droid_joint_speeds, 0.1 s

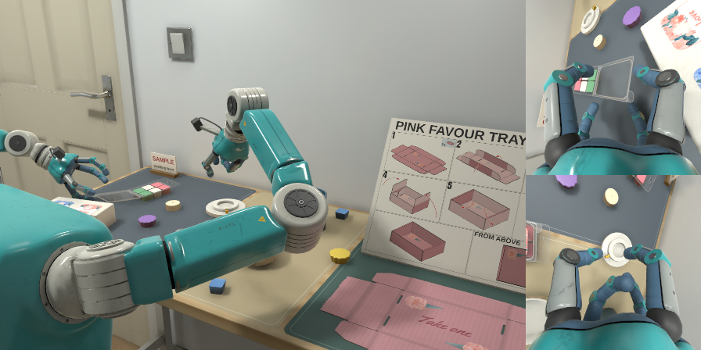R joints 93 57 -41 96 -78 85 -96, 532 -125 138, 20 53 -83, 93 -35 0, 43, tips 0 -28 123, 28 0 123, 0 28 123, 17 0 79. L joints 105 106 -92 138 -58 22 -111, 427 209 63, 43 -74 -52, -86 -51 2, 72, tips 0 43 123, 43 0 123, 0 -43 123, -42 0 123. Torso joints 201. Base. Camera -323 -848 540, 76 54 -35, 57 -82 -2

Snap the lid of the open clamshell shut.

[0.00, 0.00, 0.00, 0.00, 0.00, 0.00, 0.00, 0.65, 0.000, 0.000, 0.000, 0.000, 0.000, 0.000, 0.000, 0.000, 0.000, 0.000, 0.000, 0.000, 0.04, -0.27, -0.02, -0.07, -0.46, -0.08, 0.52, 0.42, 0.000, 0.000, 0.000, 0.000, 0.000, 0.000, 0.000, 0.000, 0.000, 0.000, 0.000, 0.000, 0.000, 0.000, 0.000, 0.00]
